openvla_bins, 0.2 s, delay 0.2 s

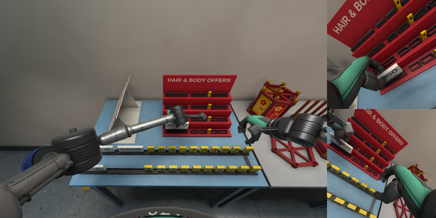R 329 109 539, 0 69 73, 0 -73 69, 35, tips 15 22 124, 23 72 125, 6 72 125, -10 40 66, -21 39 60. L 73 80 722, 0 68 74, -2 74 -68, 7, tips 16 -37 123, 24 -59 125, 6 -58 125, -10 -43 56, -22 -41 51. Base. Head 0 46. Camera 669, 0 -69 -72

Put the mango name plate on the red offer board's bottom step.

128 128 128 128 128 128 93 128 128 128 128 128 128 128 128 128 128 128 128 128 128 128 128 128 128 128 128 128 1 128 128 128 128 128 128 128 128 128 128 128 128 128 128 128 128 128 128 128 128
